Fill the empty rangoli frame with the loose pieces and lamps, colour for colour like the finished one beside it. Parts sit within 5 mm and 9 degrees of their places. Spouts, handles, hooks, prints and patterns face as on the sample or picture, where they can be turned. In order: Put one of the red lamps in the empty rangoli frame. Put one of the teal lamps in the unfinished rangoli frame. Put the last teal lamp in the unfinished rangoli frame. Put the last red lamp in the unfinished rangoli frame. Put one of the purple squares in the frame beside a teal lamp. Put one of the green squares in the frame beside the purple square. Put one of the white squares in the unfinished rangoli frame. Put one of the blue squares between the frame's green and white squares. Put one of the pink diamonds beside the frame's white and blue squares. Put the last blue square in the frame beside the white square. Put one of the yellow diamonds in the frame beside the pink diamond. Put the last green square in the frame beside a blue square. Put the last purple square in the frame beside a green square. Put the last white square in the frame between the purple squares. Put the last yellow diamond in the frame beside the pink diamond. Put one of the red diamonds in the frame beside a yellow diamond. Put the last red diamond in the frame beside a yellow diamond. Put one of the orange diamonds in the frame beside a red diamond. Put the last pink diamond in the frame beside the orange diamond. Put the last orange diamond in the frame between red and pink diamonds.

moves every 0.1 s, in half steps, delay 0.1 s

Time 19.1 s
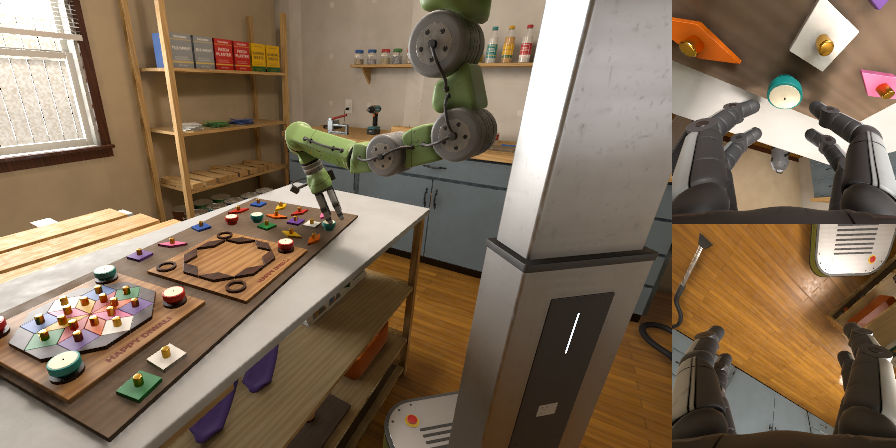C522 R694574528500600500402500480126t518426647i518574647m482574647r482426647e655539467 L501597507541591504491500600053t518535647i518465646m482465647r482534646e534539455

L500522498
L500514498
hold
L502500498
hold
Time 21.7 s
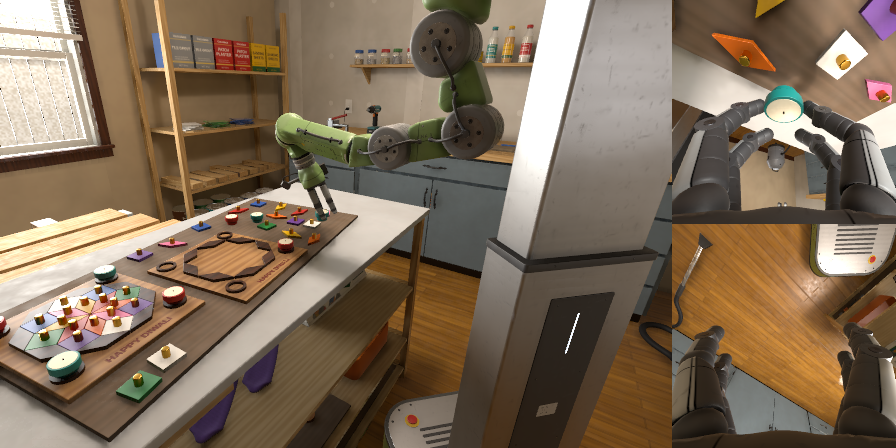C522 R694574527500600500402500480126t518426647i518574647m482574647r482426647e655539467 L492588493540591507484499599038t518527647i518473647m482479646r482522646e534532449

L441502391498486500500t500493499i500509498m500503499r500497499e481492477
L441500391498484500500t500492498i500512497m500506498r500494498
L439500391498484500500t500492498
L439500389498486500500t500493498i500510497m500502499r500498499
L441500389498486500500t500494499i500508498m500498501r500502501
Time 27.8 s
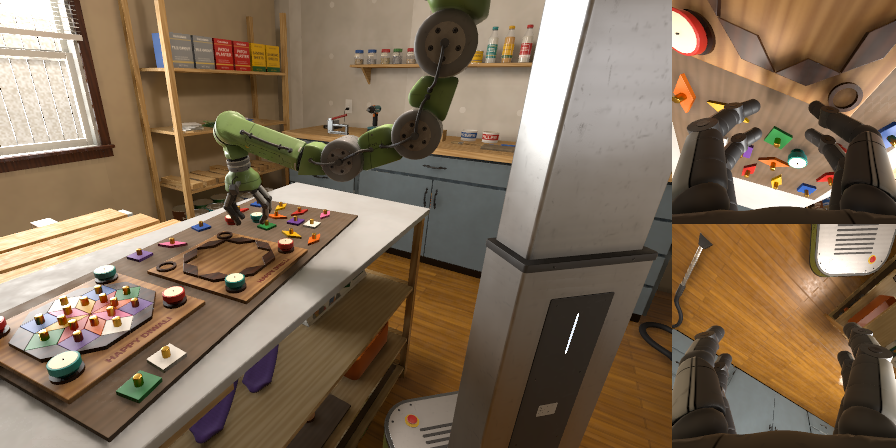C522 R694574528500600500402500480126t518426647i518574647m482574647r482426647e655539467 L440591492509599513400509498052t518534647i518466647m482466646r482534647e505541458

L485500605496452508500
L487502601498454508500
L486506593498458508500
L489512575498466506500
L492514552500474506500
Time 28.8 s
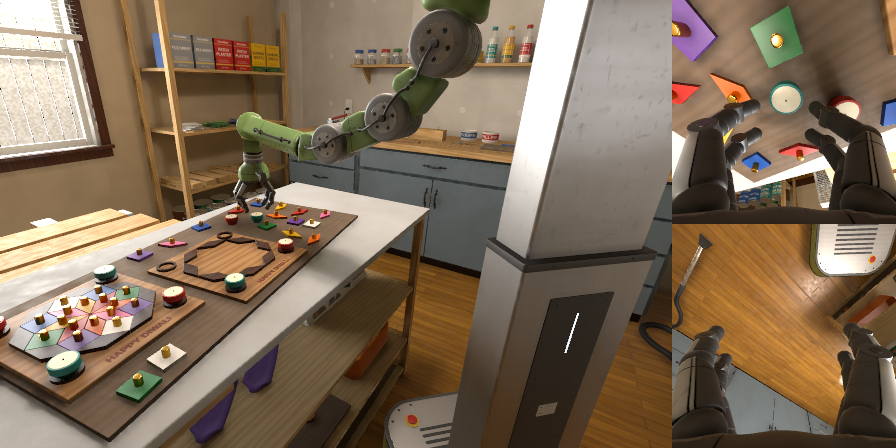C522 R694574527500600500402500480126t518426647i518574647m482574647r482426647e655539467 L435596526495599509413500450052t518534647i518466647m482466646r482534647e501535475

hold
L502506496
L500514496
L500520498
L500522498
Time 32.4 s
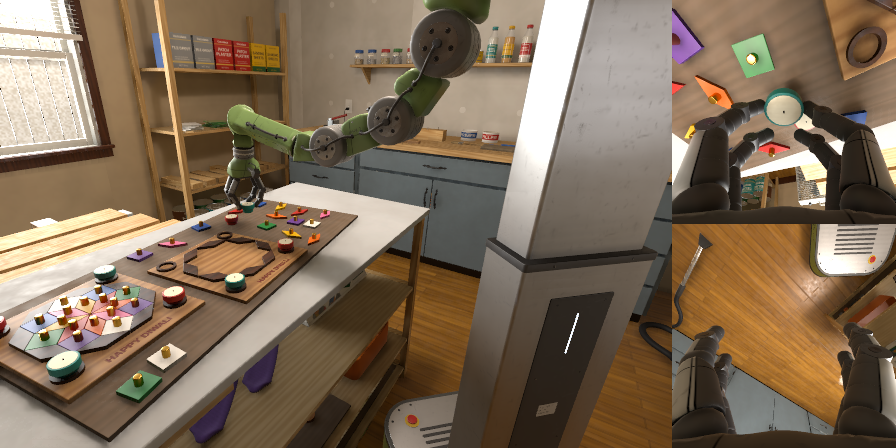C522 R694574527500600500402500480126t518426647i518574647m482574647r482426647e655539467 L426590507493599508426500433037t518526646i518473647m482481645r482521646e499537467

L462502410500470500500i500508498
L466506417500472500500
L475514437498478500500
L484522459498486500500i500507499r500501500
L493524478500492500500t500496499i500506499m500499500
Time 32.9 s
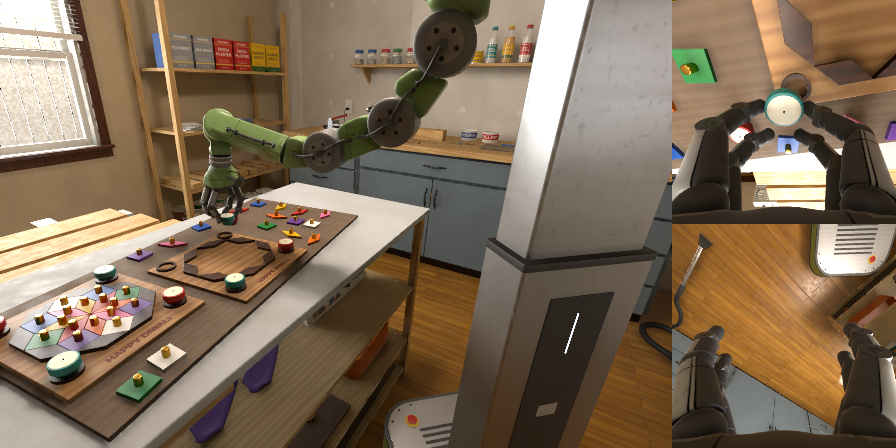C522 R694574527500600500402500480126t518426647i518574647m482574647r482426647e655539467 L418593488492599506443500418037t518526647i518473647m482482645r482520646e496538459

L498518490
L502510496m500498500r500501500
Lm500499500
hold
Lt500495499i500508498m500501500r500499500
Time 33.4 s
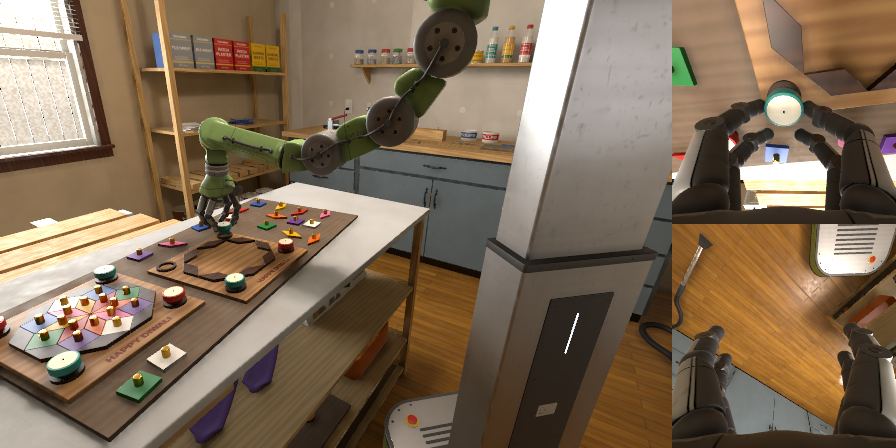C522 R694574527500600500402500480126t518426647i518574647m482574647r482426647e655539467 L417596487492599506444500417037t518526647i518473647m482480645r482521646e496538458

Lm500502499r500498499
L502500500
L500502498m500501500
L500504498
L502506498
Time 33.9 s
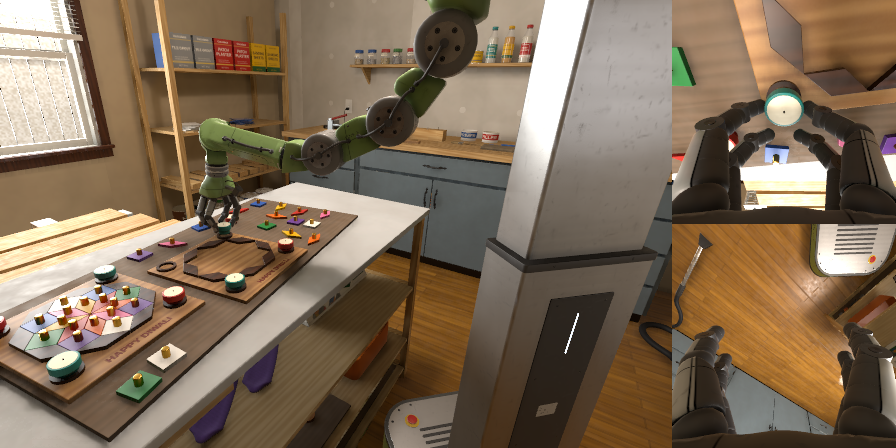C522 R694574527500600500402500480126t518426647i518574647m482574647r482426647e655539467 L417597487492599506444500417037t518526647i518473647m482482645r482520645e495538458

L502506500
L502506500
L502506498i500507498r500501500
L502504498m500499500
L504504498t500496499
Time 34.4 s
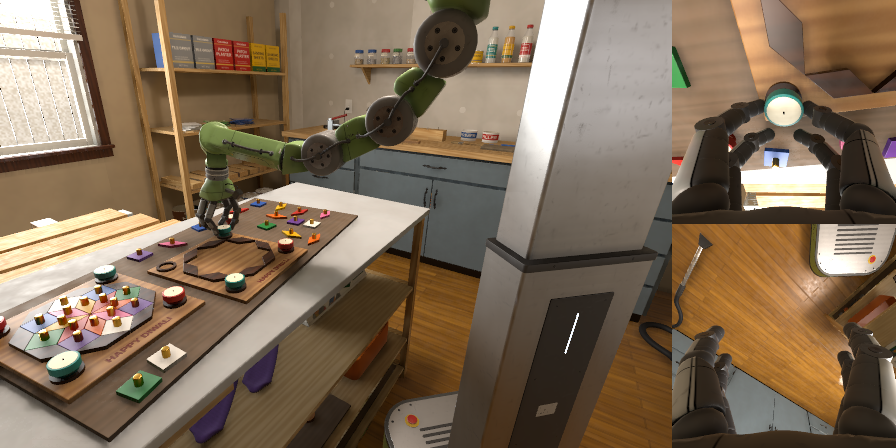C522 R694574527500600500402500480126t518426647i518574647m482574647r482426647e655539467 L417599487491599506444500417037t518526647i518473647m482482645r482520645e495538458

L504502498
hold
Lt500494499i500508498m500502500r500499500
Li500509498r500498500
Lt500497499i500504499m500501500r500499500
Lt500501500i500500501m500499500r500501500
Li500499500m500497500r500502500
Lt500502500i500498500m500496500r500503500
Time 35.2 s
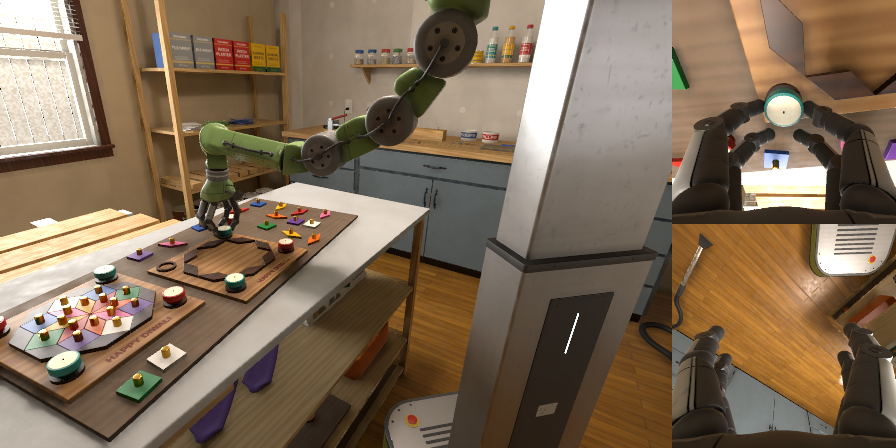C522 R694574527500600500402500480126t518426647i518574647m482574647r482426647e655539467 L417599487492599506444500417039t518527647i518472647m482481645r482520645e496539458

Lt500502500i500498499m500496500r500504500
Lt500503500i500497500m500496500r500504500
Lt500507500i500493500m500489501r500510501
Lt500505500i500495500m500489501r500510501
Li500497500m500491501
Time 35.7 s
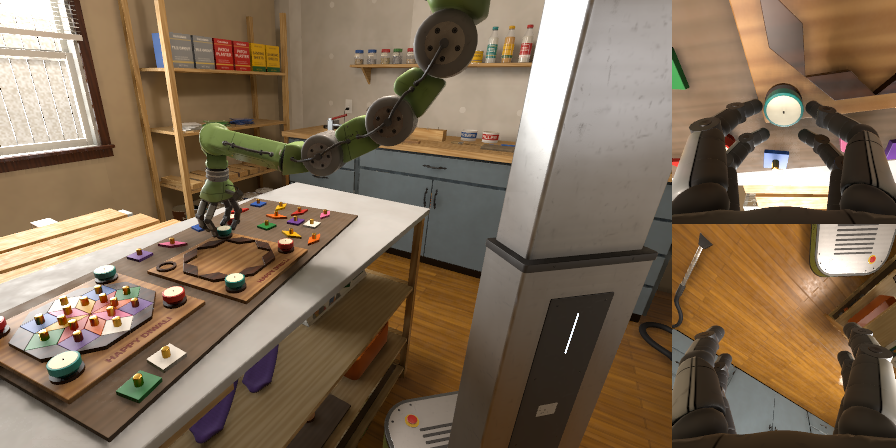C522 R694574527500600500402500480126t518426647i518574647m482574647r482426647e655539467 L417600487492599506444500417051t518534647i518466647m482471646r482530646e496539458

Lr500505501
L502494498m500497500
L502488498
L502480498
L502470500
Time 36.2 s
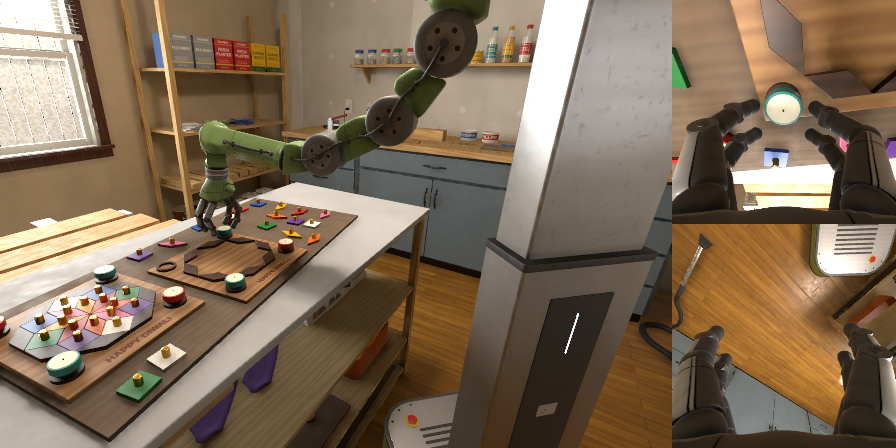C522 R694574527500600500402500480126t518426647i518574647m482574647r482426647e655539467 L417597487491599506444500417052t518534647i518465647m482465646r482534647e496538458

L500466506500498502500
L501472520500494504500
L500480542502486508500
L495486564505478514500
L494494584507472516500
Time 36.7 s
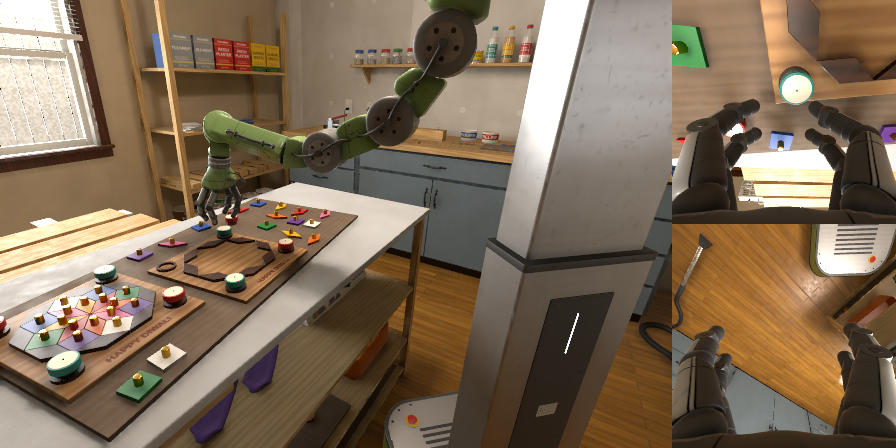C522 R694574527500600500402500480126t518426647i518574647m482574647r482426647e655539467 L416592496485599506453498412052t518534647i518465647m482465646r482534647e496538462

L494500594509470518500
L494504586509472518500
L497510566509478514500
L500512542506486510500
L501510518
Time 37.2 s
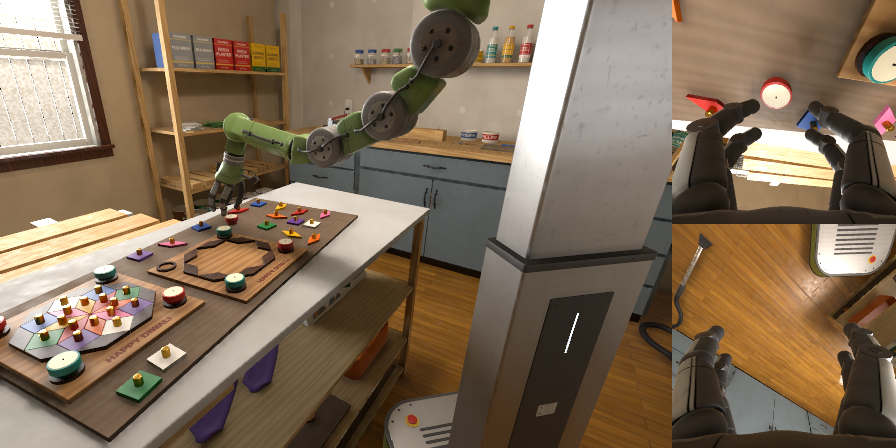C522 R694574528500600500402500480126t518426647i518574647m482574647r482426647e655539467 L414594516471595508474500404052t518534647i518465647m482465646r482534647e498537471

L500504504
hold
L502498498
hold
hold
L502504498
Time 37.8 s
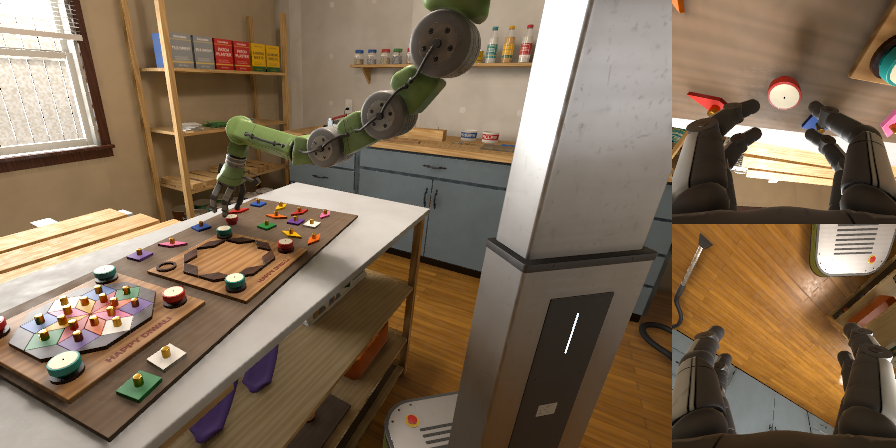C522 R694574527500600500402500480126t518426647i518574647m482574647r482426647e655539467 L414595517470595508473500404052t518534647i518465647m482465646r482534647e499537472

L502514498
L502522498
L502524500502498502500
L502520498
L502512498
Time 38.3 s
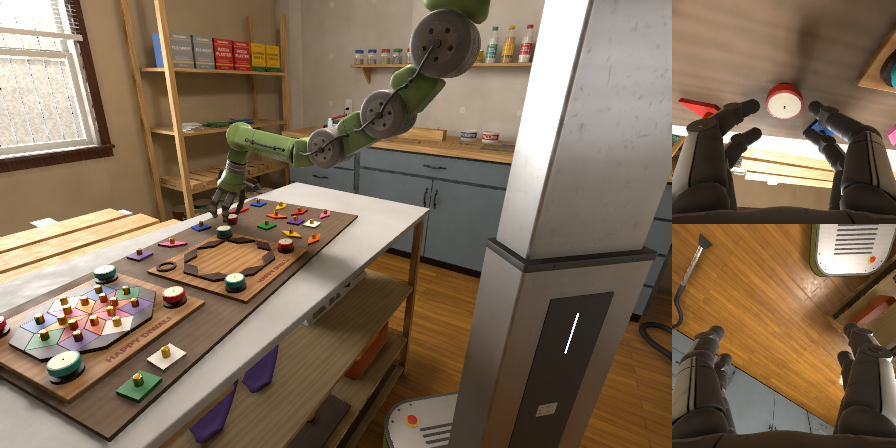C522 R694574527500600500402500480126t518426647i518574647m482574647r482426647e655539467 L414600517470595508474500403052t518534647i518465647m482465646r482534647e499538471

L502504498
hold
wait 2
Lt500495500i500506500m500505500r500495500
Li500510500m500510500
Lt500495500i500505500m500505500r500495500
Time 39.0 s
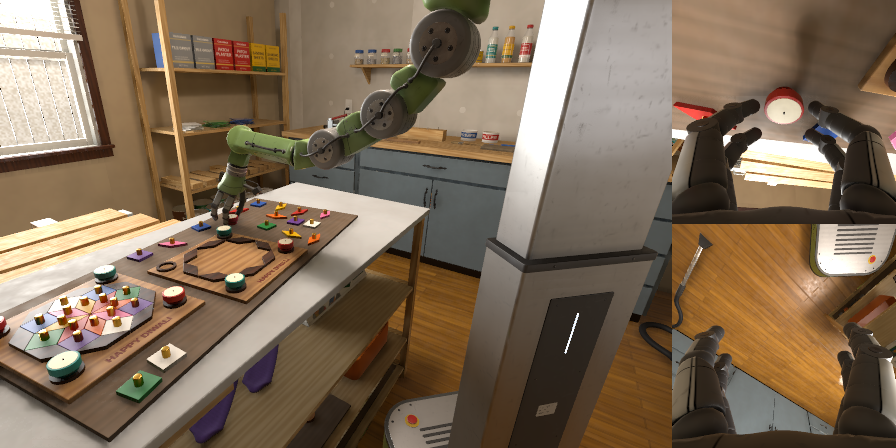C522 R694574527500600500402500480126t518426647i518574647m482574647r482426647e655539467 L414601517470595508474500403048t518532647i518468647m482467646r482532647e499538471

Lt500494500i500505500m500505500r500495500
Li500503500m500504500r500495500
Lt500497499i500505499m500504499r500496499
Lt500495498i500511497m500508498r500492498
Lt500492497i500515496m500511497r500489497
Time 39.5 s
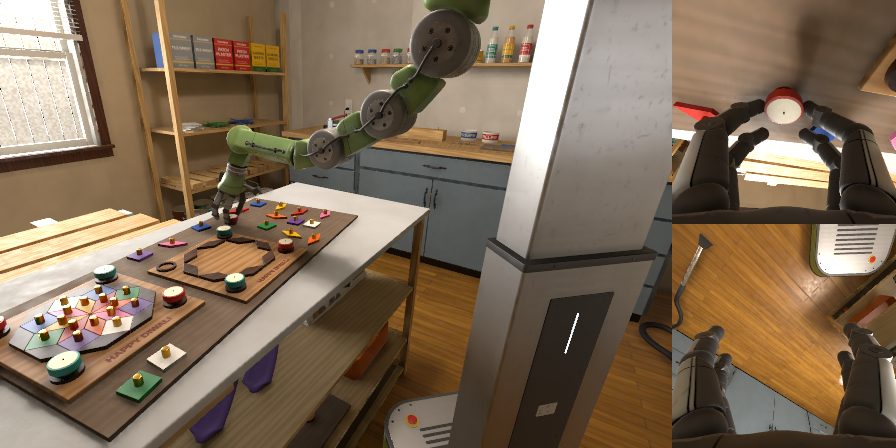C522 R694574527500600500402500480126t518426647i518574647m482574647r482426647e655539467 L414601517470595508474500403038t518527647i518473647m482476646r482525646e499538471

L502492500t500491497
L502482500t500489497i500515496m500508498r500492498
L502468496i500514496m500504499r500497499
L500452490t500491498i500512497m500500501r500500501
L495448474500496500500t500493498i500510497m500497501r500503501
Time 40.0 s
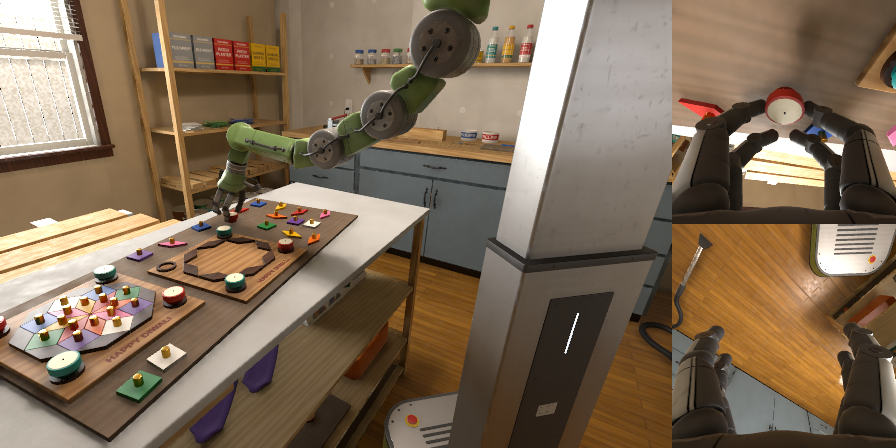C522 R694574528500600500402500480126t518426647i518574647m482574647r482426647e655539467 L414597516470595509474500403036t518527646i518474646m482487643r482514643e499538471

L492456450500492500500t500494499i500509498m500495501r500505501
L487470427500488500500t500495499i500507499m500494501r500506501
L482486407500484498500i500506499
L477496393498482498500i500507499m500498501r500502501
L477498389498482500500t500493499i500510498m500502500r500498500
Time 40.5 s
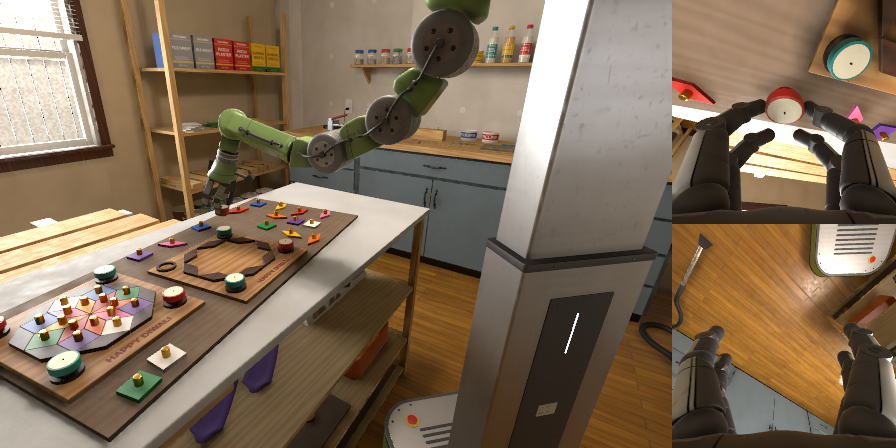C522 R694574527500600500402500480126t518426647i518574647m482574647r482426647e655539467 L410589499470595506484501401037t518527647i518474647m482481645r482520645e498540462

L477498389500482500500t500492498i500512497m500504499r500496499
L477498389500482500500
L477496389498482500500t500494499i500510498m500501500r500500499
L479498389498482500500t500495499i500508498m500497501r500503501
L479496389500482500500t500496499i500506498m500495501r500505501
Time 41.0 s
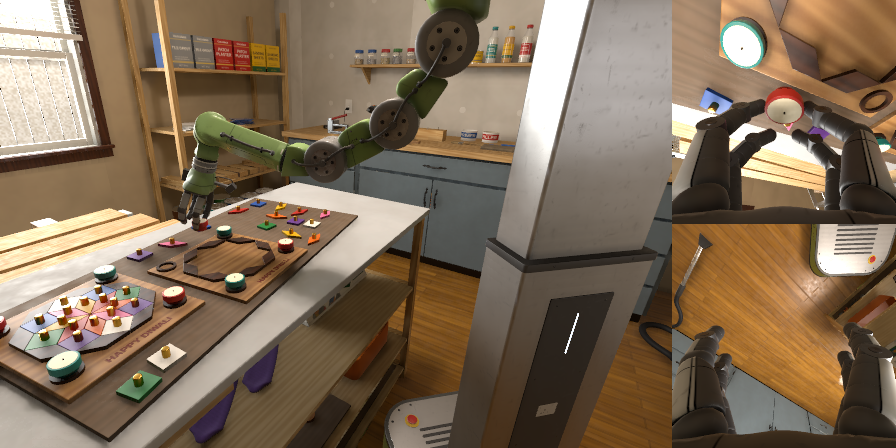C522 R694574527500600500402500480126t518426647i518574647m482574647r482426647e655539467 L403589469469595500501500400037t518527647i518474647m482484644r482518644e496541450

L479498389500482500500t500496499i500505499m500495501r500505501
L479500395500482502500
L482506407498484502500t500495498i500507498m500500501r500500501
L487514427498488500500t500493498i500510497m500504499r500496499
L492524452500492500500t500492498i500512497m500505499r500494499
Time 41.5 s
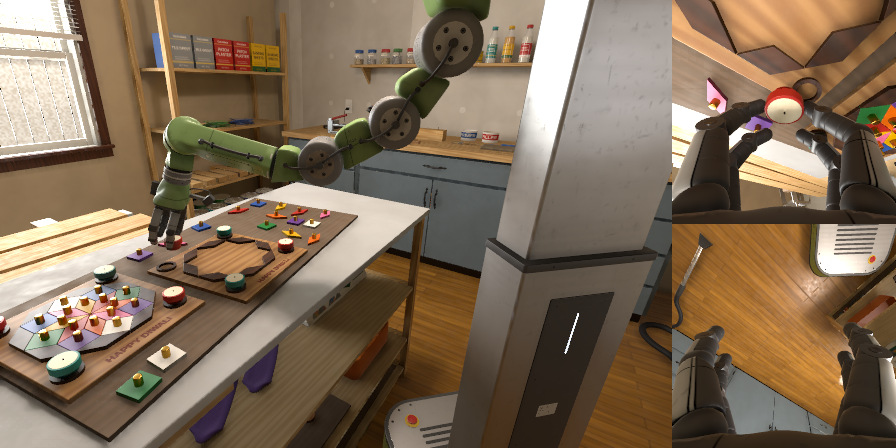C522 R694574527500600500402500480126t518426647i518574647m482574647r482426647e655539467 L397590441469595495516500401037t518527647i518474647m482479646r482522646e492539441

L497524474m500505498
L502518490m500502499
L502508498t500493499i500510498m500499500r500501500
Lt500494499i500508498m500497501r500503500
L502498500t500495499i500507498r500504501
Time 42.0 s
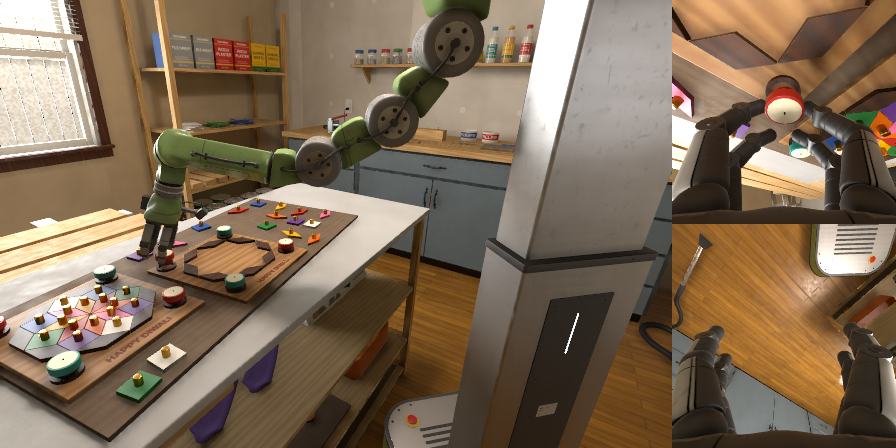C522 R694574527500600500402500480126t518426647i518574647m482574647r482426647e655539467 L396595437470595495519500402037t518527647i518474647m482483644r482518645e492540439

L502498500t500496499i500506499m500496501r500504501
Lr500503501
L502498500i500506499m500497501
L502500502i500507498m500499500
L500504502t500495499i500508498m500501500r500499500
L500506500
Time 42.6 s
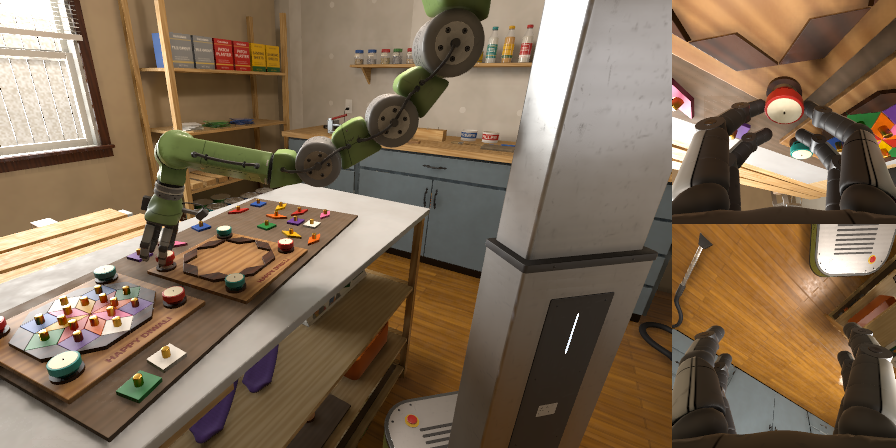C522 R694574527500600500402500480126t518426647i518574647m482574647r482426647e655539467 L396596437469595495519500402037t518527647i518474647m482479645r482522646e492540439

L502506498i500509498m500502500r500498500
L504508498i500508498
L504508498
L502504500i500507499m500499500r500501500
L502502500t500496499i500506499m500498500r500502500
